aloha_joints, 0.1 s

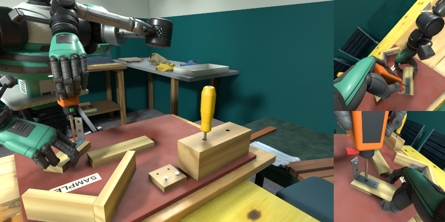R joints 80 89 -96 132 80 -25 19, 393 -180 33, -10 36 -93, 89 45 9, 58, tips 15 10 124, 24 83 126, 7 83 125, -10 40 66, -22 39 59. L joints 97 14 -78 122 58 -90 72, 360 -120 183, -1 0 -100, -84 54 1, 33, tips 27 -25 123, 19 -76 125, 3 -71 125, -12 -67 121, -28 -71 109. Torso joints 194. Base. Camera 862 -392 312, -55 76 -33, 81 59 0
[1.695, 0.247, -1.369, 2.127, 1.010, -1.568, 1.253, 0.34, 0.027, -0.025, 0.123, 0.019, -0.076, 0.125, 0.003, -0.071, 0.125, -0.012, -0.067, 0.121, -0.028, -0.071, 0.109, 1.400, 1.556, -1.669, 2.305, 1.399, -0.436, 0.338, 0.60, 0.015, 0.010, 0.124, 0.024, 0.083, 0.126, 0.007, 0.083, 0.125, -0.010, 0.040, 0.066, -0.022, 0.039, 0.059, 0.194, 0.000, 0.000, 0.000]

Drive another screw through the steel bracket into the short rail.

[1.677, 0.252, -1.396, 2.129, 0.991, -1.552, 1.249, 0.19, 0.022, -0.066, 0.104, 0.021, -0.053, 0.119, 0.004, -0.059, 0.121, -0.012, -0.066, 0.121, -0.028, -0.071, 0.109, 1.402, 1.554, -1.667, 2.301, 1.408, -0.438, 0.331, 0.60, 0.015, 0.011, 0.125, 0.024, 0.083, 0.126, 0.006, 0.084, 0.125, -0.010, 0.040, 0.066, -0.021, 0.039, 0.059, 0.193, 0.000, 0.000, 0.000]
